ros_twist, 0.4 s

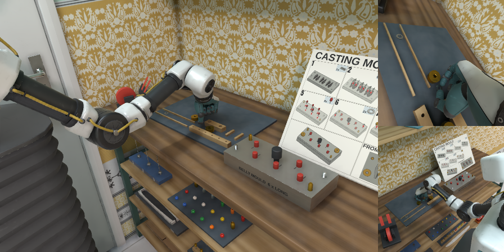R 615 -226 9, -5 5 -100, 87 49 -2, 3, tips 17 33 107, 19 58 108, 6 43 67, -10 41 60, -21 40 54. Base. Camera -99 -854 522, 63 61 -48, 65 -75 -10

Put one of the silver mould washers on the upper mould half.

twist: {linear: {x: -0.002, y: 0.000, z: 0.044}, angular: {x: -0.01, y: 0.01, z: 0.00}}
gripper: {position: 0.000}
thumb: {thumb_x: 0.000, thumb_y: 0.000, thumb_z: 0.000}
index: {index_x: -0.001, index_y: -0.003, index_z: -0.002}
middle: {middle_x: 0.000, middle_y: 0.003, middle_z: -0.002}
ring: {ring_x: -0.002, ring_y: 0.003, ring_z: -0.003}
little: {little_x: 0.000, little_y: 0.000, little_z: 0.000}
cmd_vel: {linear: {x: 0.000, y: 0.000}, angular: {z: 0.000}}
